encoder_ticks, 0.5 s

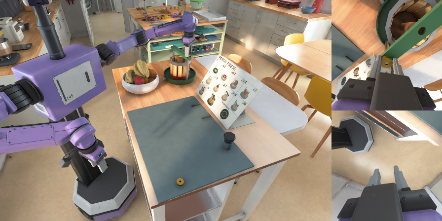R joints 118 59 58 119 -53 -87 -10, 441 -213 1033, 0 8 -100, 100 0 0, 38. L joints 148 86 48 60 -47 -132 -158, 380 715 1142, 0 1 -100, -4 100 1, 29. Torso joints 829. Base. Camera 899 -448 1674, -40 66 -64, 86 51 -1
3389,2718,2713,3401,1445,1057,1935,38,3730,3032,2591,2734,1513,543,255,29,829,0,0,2048

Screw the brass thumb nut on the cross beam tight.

3389,2717,2713,3401,1445,1057,1935,38,3750,3026,2561,2727,1520,546,774,41,829,0,0,2048
